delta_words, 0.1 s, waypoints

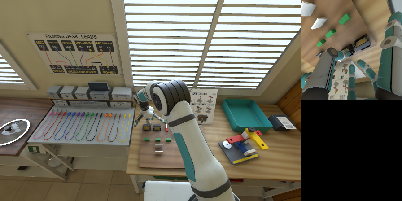R -2 806 581, 24 97 -1, 4 0 100, 31, tips 0 -24 147, 111 -36 131, 14 19 147, -13 19 147, -112 -37 130. Base. Camera 1720, 0 71 70, 100 0 0

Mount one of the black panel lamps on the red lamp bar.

R left 27 down 21 away 6 tipaway 0 open 1t500500500i502499498m500500500r500500500l499500499 B501500500
